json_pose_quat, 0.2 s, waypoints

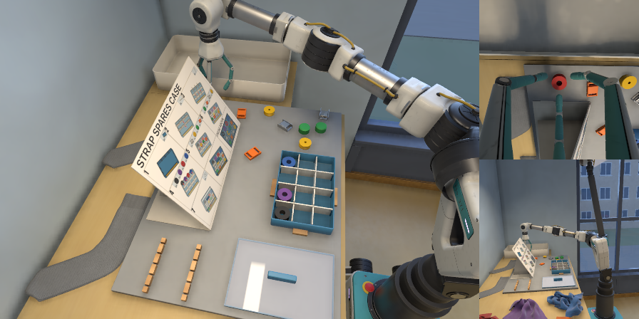R 735 -509 84, -1 0 -100, -87 50 1, 55, tips 0 -34 199, 29 17 199, -29 17 200. Base. Camera 464 353 816, 14 -60 -79, -98 -18 -3
{"arm": {"position": [0.735, -0.509, 0.084], "rotation": [0.003, 0.500, -0.866, -0.003], "gripper": 0.055, "thumb": [0.000, -0.034, 0.199], "index": [0.029, 0.017, 0.199], "middle": [-0.029, 0.017, 0.200]}, "base": [0.000, 0.000, 0.000]}

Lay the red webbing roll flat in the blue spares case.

{"arm": {"position": [0.751, -0.501, 0.064], "rotation": [0.003, 0.501, -0.865, -0.001]}}
